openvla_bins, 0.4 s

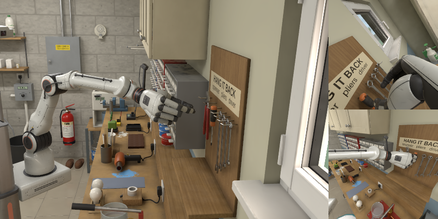R 95 -4 1245, 96 26 11, 4 27 -96, 17, tips 22 39 176, 21 94 178, 9 62 105, -14 57 94, -30 55 84. Camera 651, 2 -96 -28

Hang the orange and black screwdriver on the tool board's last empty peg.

done
